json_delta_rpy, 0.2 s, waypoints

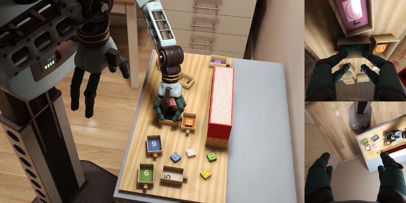R 336 -93 1312, 0 0 -100, 0 100 0, 112, tips 19 -66 131, 19 66 131, -19 66 131, -19 -66 131. L 318 248 865, 20 -34 -92, 94 34 8, 31, tips 19 23 131, 19 -24 132, -19 -22 131, -19 22 131. Base. Camera 718 -492 1873, -36 56 -74, 85 53 -1

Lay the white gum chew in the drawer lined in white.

{"right": {"position": {"x": 0.1, "y": 0.1, "z": 0.0}}, "left": {"position": {"x": 10.5, "y": -10.4, "z": 10.9}, "rotation": {"roll": 1.8, "pitch": 0.8, "yaw": 2.8}, "grip": 0.33, "thumb": {"thumb_x": 0.0, "thumb_y": 3.0, "thumb_z": 0.0}, "index": {"index_x": 0.0, "index_y": -2.8, "index_z": -1.0}, "middle": {"middle_x": 0.0, "middle_y": -3.9, "middle_z": 0.0}, "ring": {"ring_x": 0.0, "ring_y": 3.9, "ring_z": 0.0}}, "base": {"forward": 0.1, "left": -0.1, "turn_left": 0.0}}
